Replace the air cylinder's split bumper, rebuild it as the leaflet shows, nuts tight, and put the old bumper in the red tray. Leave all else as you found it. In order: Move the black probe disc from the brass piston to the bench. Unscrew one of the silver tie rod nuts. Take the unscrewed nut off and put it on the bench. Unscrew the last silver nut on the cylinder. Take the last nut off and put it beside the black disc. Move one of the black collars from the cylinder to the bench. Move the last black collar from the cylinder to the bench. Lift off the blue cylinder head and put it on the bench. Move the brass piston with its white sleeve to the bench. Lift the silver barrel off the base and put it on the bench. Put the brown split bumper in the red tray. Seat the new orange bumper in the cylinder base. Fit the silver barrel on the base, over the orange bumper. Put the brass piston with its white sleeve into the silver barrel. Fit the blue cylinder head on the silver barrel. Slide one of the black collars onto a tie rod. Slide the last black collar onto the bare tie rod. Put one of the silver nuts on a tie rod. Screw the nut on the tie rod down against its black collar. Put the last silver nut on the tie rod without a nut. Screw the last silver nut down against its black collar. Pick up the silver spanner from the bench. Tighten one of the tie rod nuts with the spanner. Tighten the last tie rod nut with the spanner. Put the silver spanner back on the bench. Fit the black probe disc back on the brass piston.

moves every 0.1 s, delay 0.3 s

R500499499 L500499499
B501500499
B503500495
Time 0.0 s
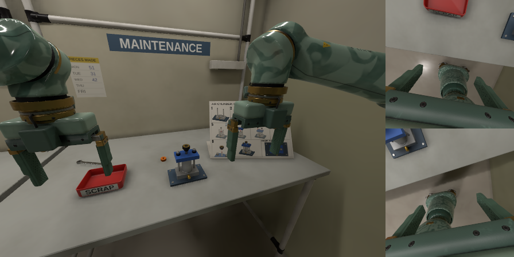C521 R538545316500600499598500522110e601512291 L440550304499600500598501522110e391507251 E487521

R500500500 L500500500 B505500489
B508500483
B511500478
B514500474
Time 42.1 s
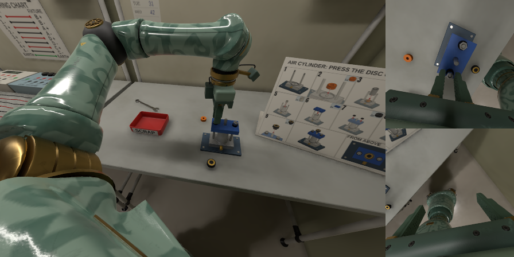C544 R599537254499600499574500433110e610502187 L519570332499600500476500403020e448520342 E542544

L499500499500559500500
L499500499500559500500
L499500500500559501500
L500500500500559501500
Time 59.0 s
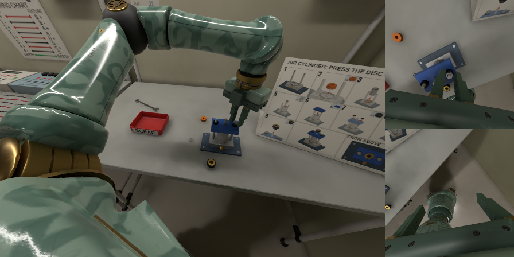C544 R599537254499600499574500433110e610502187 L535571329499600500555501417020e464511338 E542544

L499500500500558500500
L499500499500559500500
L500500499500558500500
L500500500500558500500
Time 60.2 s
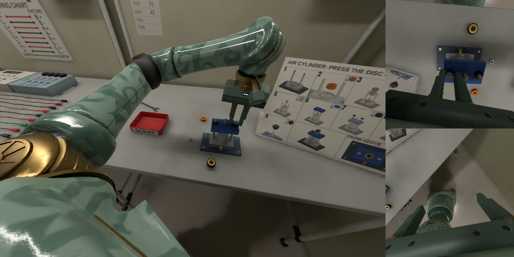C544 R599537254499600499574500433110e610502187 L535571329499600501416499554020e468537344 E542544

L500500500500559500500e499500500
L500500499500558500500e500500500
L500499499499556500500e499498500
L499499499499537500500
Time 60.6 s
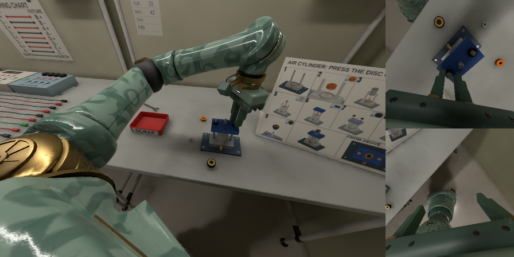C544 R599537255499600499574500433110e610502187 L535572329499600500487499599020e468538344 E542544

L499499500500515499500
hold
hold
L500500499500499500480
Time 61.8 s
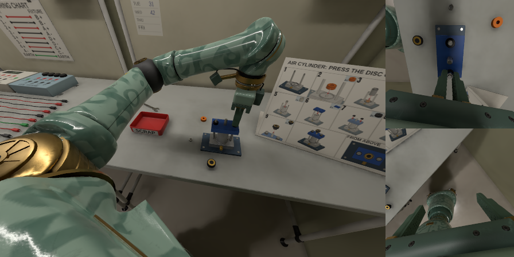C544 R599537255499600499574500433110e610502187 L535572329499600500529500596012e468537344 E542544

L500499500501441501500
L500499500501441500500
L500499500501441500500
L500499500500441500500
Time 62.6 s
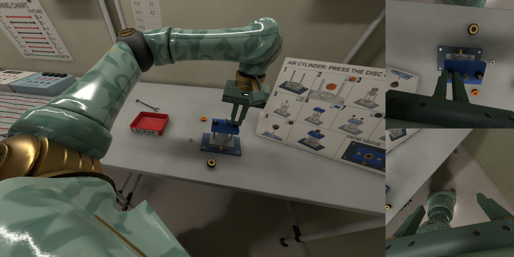C544 R599537255499600499574500433110e610502187 L535572329499600500401499514012e464520342 E542544

L500499499500442501500
L500499499500441500500
L500499499500441500500
L501499499500441500500e504477488
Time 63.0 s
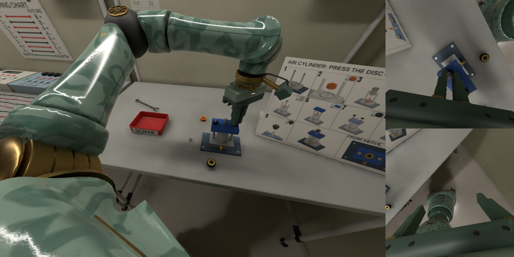C544 R599537254499600499574500433110e610501187 L535571329499600500426499433012e464511338 E542544

L501499499501442500500
L500499499501441500500e502490494
L500499499500441500500e500500500
L500499499500441500500e500500500
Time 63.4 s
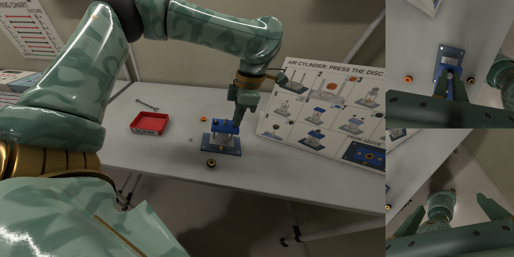C544 R599537255499600499574500433110e610502187 L535572329499600500504500400012e465502334 E542544

L501499499500441500500e502499499
L501499499500442500500e501500500
L501499499500441500500e500500500
L501499499500444500500e501502501
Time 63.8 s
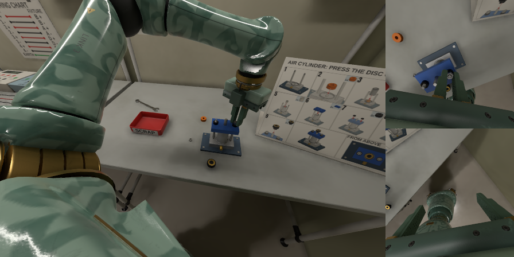C544 R599537254499600499574500433110e610502187 L535571329499600500579501439012e465501333 E542544

L501499499500464500500
L501499499500486500500e500502501
hold
hold
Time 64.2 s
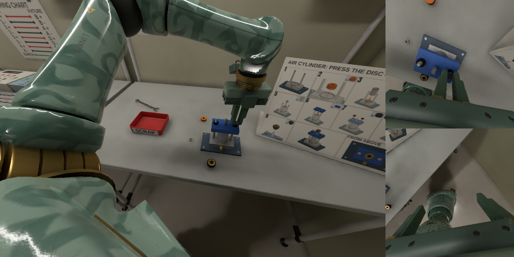C544 R599537254499600499574500433110e610502187 L535571329498600500600502508012e465501333 E542544

L500499499500500500500
hold
hold
hold
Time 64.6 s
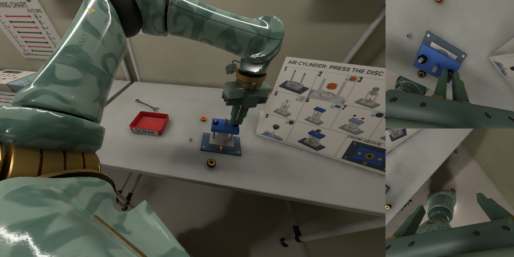C544 R599537254499600499574500433110e610501186 L535571329498600500599502512012e465501334 E542544

L500499499500500500500
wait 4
L500499499500500500510
L500499499500500500508
hold
L499500500
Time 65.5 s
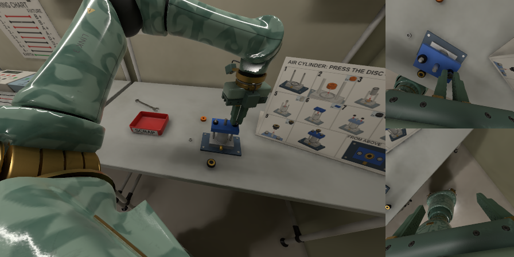C544 R599537254499600499574500433110e610501186 L535571329498600500599502512013e465501334 E542544

L499500500500515500500
L500499500500538500500
L500499500500553499500
L500500499500558499500
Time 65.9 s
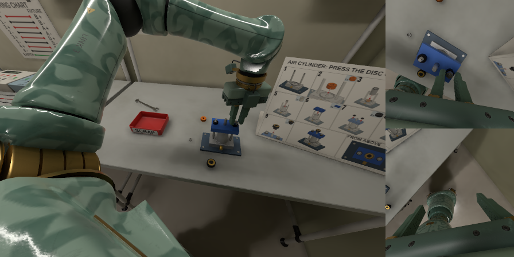C544 R599537254499600499574500433110e610502187 L535571329498600500599502512020e465501334 E542544

L499500500500559500500
L499500500500559500500
L500500500500559500500
L500500499500559500500
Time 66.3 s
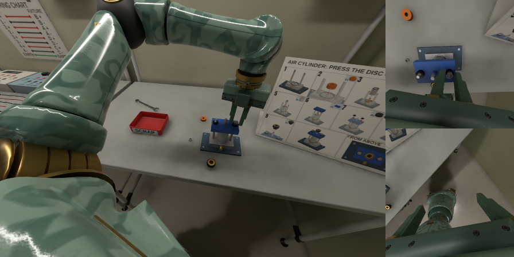C544 R599537254499600499574500433110e610502187 L535571329499600500578501438020e464511338 E542544

L500500499500558500500
L499500500500559501500
L499500500500559501500
L499500499500559500500
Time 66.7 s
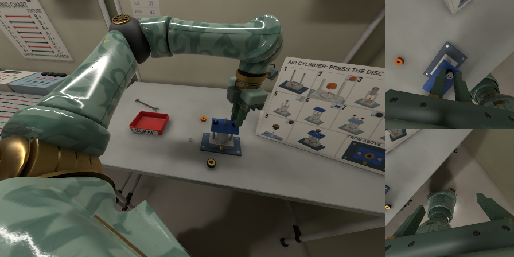C544 R599537254499600499574500433110e610502187 L535571329499600500513500401020e464517341 E542544

L499500499500559500500
L499500500500559500500
L500500500500558500500
L500500500499558500500
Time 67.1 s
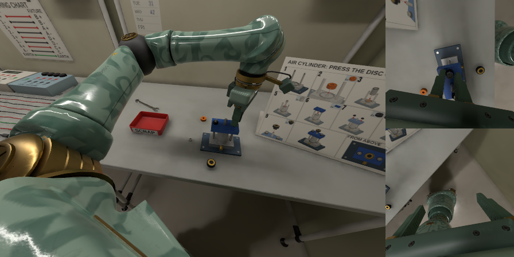C544 R599537254499600499574500433110e610502187 L535571329499600500425499434020e465527343 E542544

L500500499499559500500e506522501
L499500499500559500500e505515500
L499500500500559500500e502506500
L500499500500559500500e500500500
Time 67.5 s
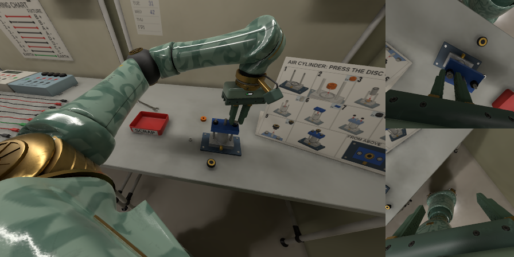C544 R599537254499600499574500433110e610502187 L535571329499600500401499515020e467536344 E542544

L500500499500559500500e500500500
L500499499500559500500e499500500
L499499499499559500500e499500500
L499499500499559500500e499501500
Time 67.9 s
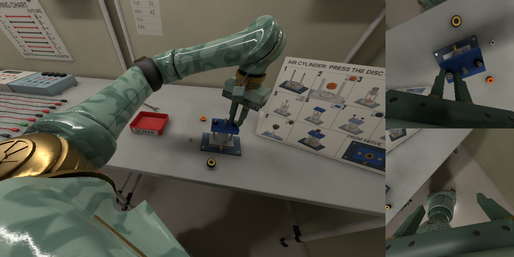C544 R599537254499600499574500433110e610501187 L535571329499600500448499585020e468537344 E542544

L500500500499546500500
L500500500500523500500
hold
hold
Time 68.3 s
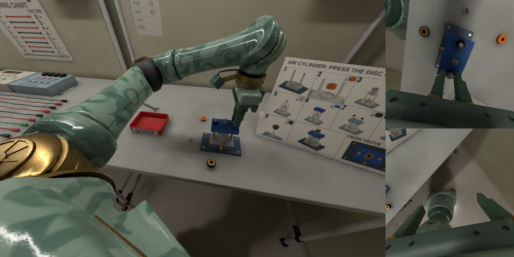C544 R599537255499600499574500433110e610502187 L535571329499600500530500595020e468538344 E542544

L499499499500499500480
hold
hold
hold
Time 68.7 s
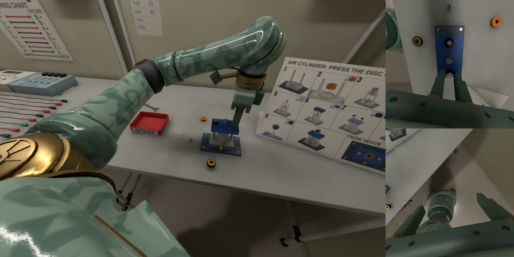C544 R599537255499600499574500433110e610502187 L535571329499600500541500591020e468539344 E542544

L500499500500496500500
L500499500500476500500
L500499500500454500500
L500499500501443500500
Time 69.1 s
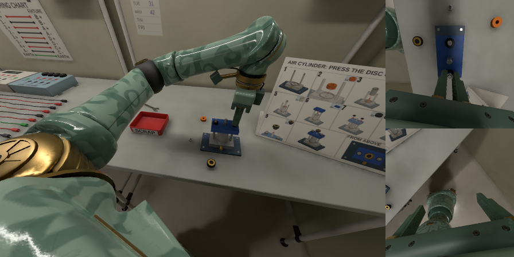C544 R599537254499600499574500433110e610502187 L535571329499600500540500592012e468538344 E542544

L500499500501442500500
L500499500501441500500
L500499500501441500500
L500499500501441500500
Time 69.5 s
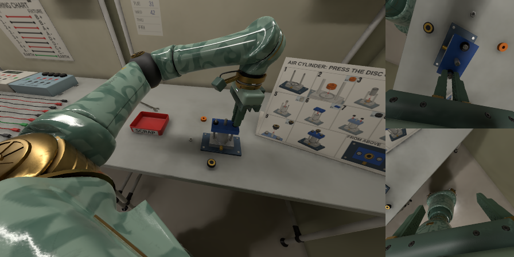C544 R599537255499600499574500433110e610502187 L535571329499600500475500597012e466531343 E542544

L500499500501441500500
L500499500501442500500
L500499500501442500500
L500499500500441501500
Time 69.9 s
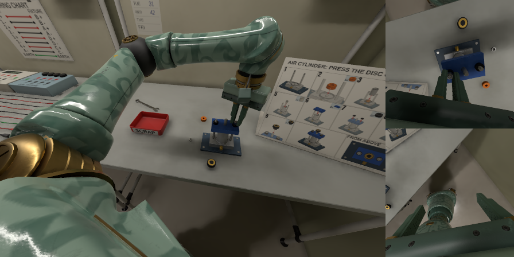C544 R599537255499600499574500433110e610502187 L535571329499600500415499552012e465524343 E542544

L500499500500441501500
L500499500500441500500
L500498500501442500500e500476490
L500498499501442501500
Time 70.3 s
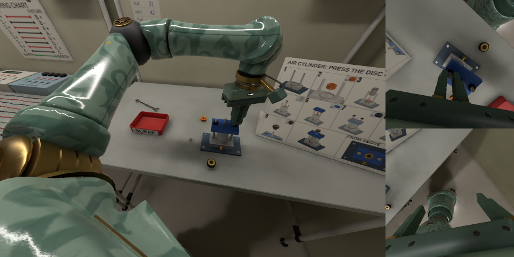C544 R599537255499600499574500433110e610502187 L535571329499600500409499458012e464514340 E542544

L500498499500442501500
L500498499500441500500
L500498499501441500500e502486492
L500498499500441500500e501495497
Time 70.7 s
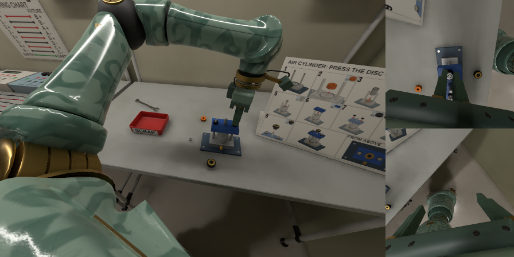C544 R599537254499600499574500433110e610501187 L535571329499600500473500404012e464505335 E542544

L500498499500441500500e499498499
L500498499500442500500e500500500
L500498499500442500500e500500500
L500498499500441500500e500500500
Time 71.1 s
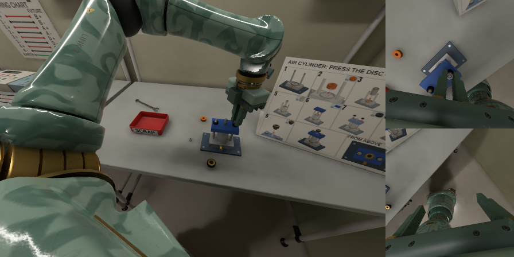C544 R599537254499600499574500433110e610501186 L535571329499600500557501418012e464501333 E542544

L500498499500445500500e501497498
L500498499500465500500
L501498499500487500500
hold
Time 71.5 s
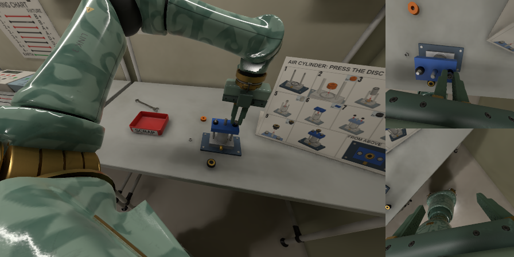C544 R599537254499600499574500433110e610501186 L535571329499600500600501490012e465501333 E542544

hold
L501498499500501500510
L500498499500501500508
L500499499500504500500
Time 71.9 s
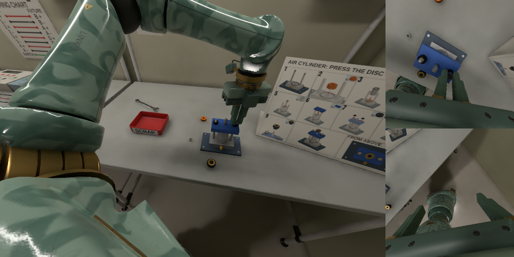C544 R599537254499600499574500433110e610501186 L535571329499600500599501511012e465500333 E542544

L499500499500524500500
L499500500500546500500
L499500500500557500500
L499500500500559500500
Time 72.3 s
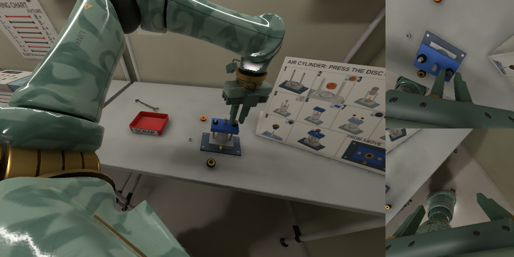C544 R599537254499600499574500433110e610501187 L535570329499600500600501505020e465501334 E542544

L499500500500559500500
L499500500500559500500
L500500500500559500500
L500500500500559500500
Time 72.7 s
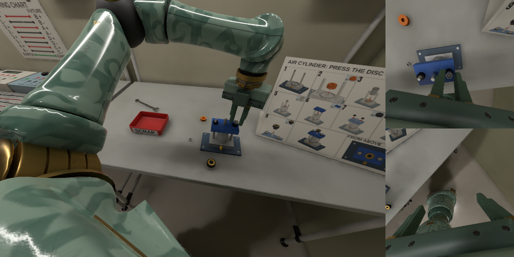C544 R599537254499600499574500433110e610501187 L535570329499600500571501429020e463510338 E542544

L499500499500558500500
L499500499500559501500
L499500500500559501500
L500500500500558500500
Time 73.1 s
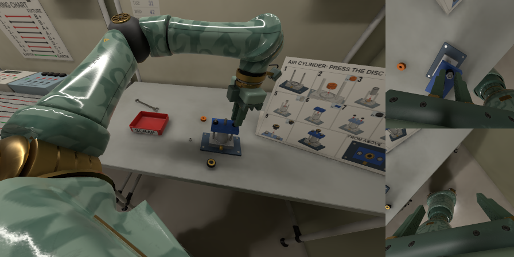C544 R599537254499600499574500433110e610501187 L535570329499600500491500400020e464519341 E542544

L500500500500558500500
L499500500500559500500
L499500499499559500500
L499500499499559500500e507522501
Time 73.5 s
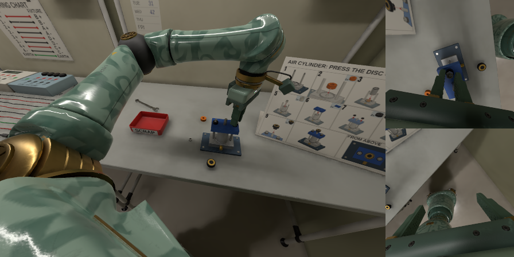C544 R599537254499600499574500433110e610501187 L535571329499600500418499442020e465527343 E542544

L500500499500559500500
L500500500500558500500e504513500
L500500499500559500500e501504500
L499500500500558500500e500500500
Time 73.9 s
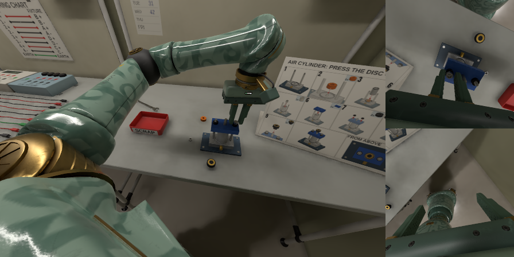C544 R599537254499600499574500433110e610502187 L535571329499600500403499526020e467536344 E542544

L499500500500559500500e500500500
L499499500499559500500e500500500
L500499499499559500500e500500500
L500499499500555500500e500499500
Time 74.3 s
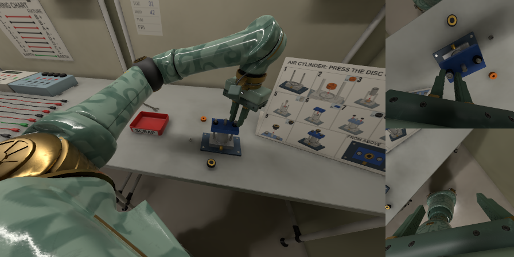C544 R599537254499600499574500433110e610502187 L535571329499600501457499590020e468537344 E542544

L500500500500535500500
L500499500500513500500
hold
L499499499
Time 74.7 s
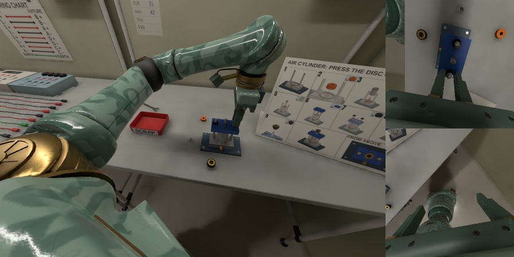C544 R599537254499600499574500433110e610502187 L535571329499600501536500593020e468537344 E542544

hold
L499500500500500500480
hold
hold
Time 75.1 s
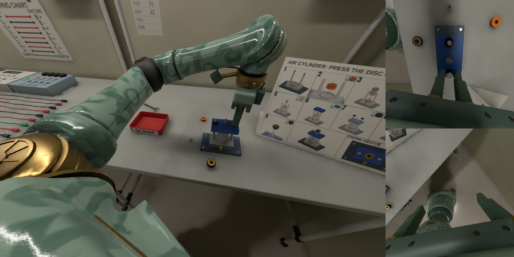C544 R599537254499600499574500433110e610502187 L535571329499600501540500591020e468537344 E542544

hold
L500500500500496500500
L500500500500476500500
L500500500500454499500
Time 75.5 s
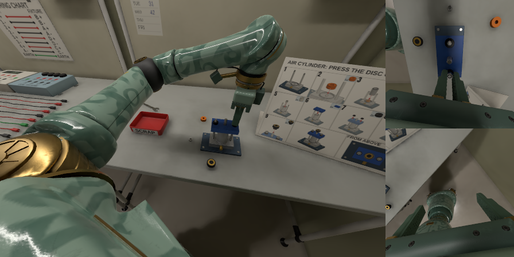C544 R599537254499600499574500433110e610502187 L535571329499600501541500591012e468537344 E542544

L500499500500443500500
L500499500500441500500
L500499500501440500500
L500499500501441500500
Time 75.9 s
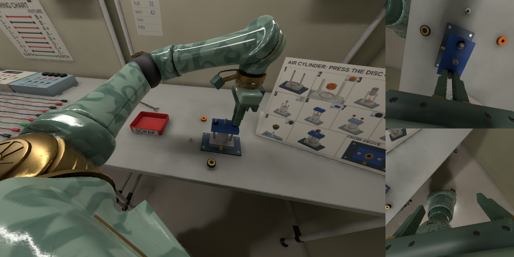C544 R599537255499600499574500433110e610502187 L535571329499600500486500599012e466532344 E542544

L500499500501441500500
L500499500501441500500
L500499500500441500500
L500499500500441500500
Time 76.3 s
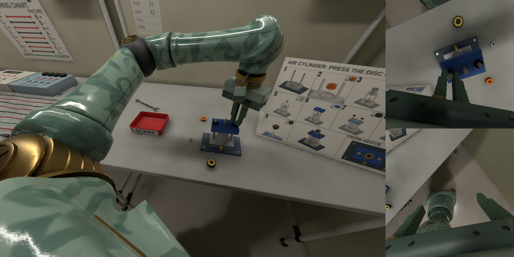C544 R599537255499600499574500433110e610502187 L535571329499600500415499552012e465523342 E542544

L500499500500441500500
L500499500500442501500
L500499500501442501500e500475490
L500499500501442501500
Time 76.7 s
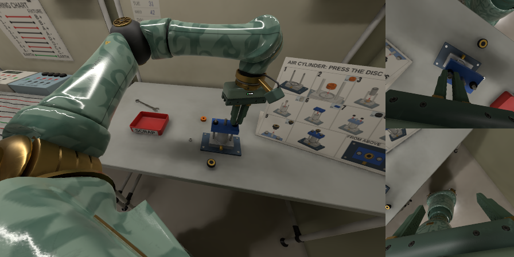C544 R599537254499600499574500433110e610502187 L535571329499600500405499468012e464515340 E542544

L500499500500441500500
L500499499501441500500
L500499499501441500500
L500499499500441500500e502490494
